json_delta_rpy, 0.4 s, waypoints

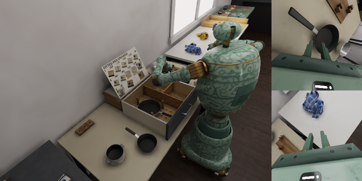R 551 -383 948, 70 -19 -69, -26 -97 0, 26. L 521 117 825, -7 -48 -87, -59 -68 43, 26. Base. Camera -608 950 1768, 72 -29 -63, -43 -90 -8

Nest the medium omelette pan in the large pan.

{"right": {"position": {"x": -0.1, "y": 0.0, "z": 0.1}}, "left": {"position": {"x": -13.2, "y": -27.3, "z": -63.6}, "rotation": {"roll": -0.2, "pitch": -0.3, "yaw": 1.1}}, "base": {"forward": 0.1, "left": 0.1, "turn_left": 0.0}}
